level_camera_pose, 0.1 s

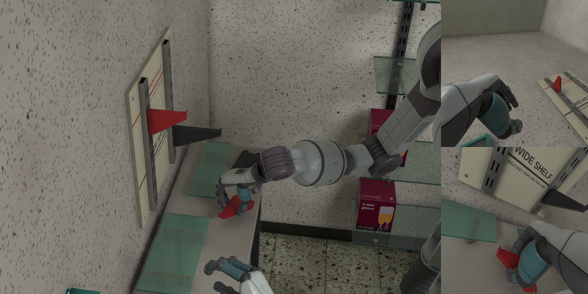R 30 1193 1427, -9 99 5, -79 -10 60, 37, tips 21 27 153, 30 82 154, 6 88 154. L -9 954 902, -75 25 61, 19 97 -16, 31, tips 22 -32 153, 30 -83 155, 6 -84 154. Base. Camera 1256, 0 56 83, 100 0 0
R507798607491599505421490560037t500500500i500500500m500500500 L498738475425525561519597484031t500500500i500500500m500500500 B500500500

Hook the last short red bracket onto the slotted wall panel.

R507795607481598503419482556023t503528493i500483495m501491498
